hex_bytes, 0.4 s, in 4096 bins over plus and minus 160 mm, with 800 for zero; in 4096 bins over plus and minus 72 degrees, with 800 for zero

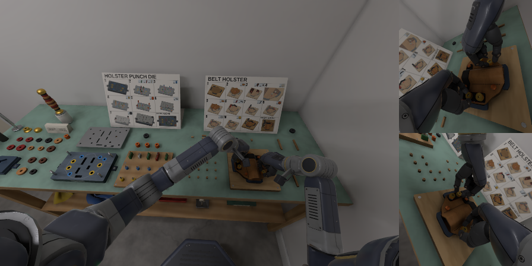R 277 594 307, 1 100 0, -47 1 89, 2, tips 17 35 123, 16 60 124, 7 44 71, -10 41 63, -21 40 57. L 176 590 367, 0 100 0, -84 0 -55, 3, tips 13 -34 124, 16 -60 124, 7 -44 71, -10 -41 63, -21 -39 57. Base. Head 3 48. Camera 640, 0 74 67, 100 0 0

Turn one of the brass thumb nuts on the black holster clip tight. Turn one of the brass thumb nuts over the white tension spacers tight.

8048117FB80D805CA5FFF7F97E180A7FB81B8098007FE7EE8008027F07FA7FF7EB7F780F80A7FD7FBC82FFF7FA82780B7FD7E580B8018017F08007FF7F08037F97EC800800800800800
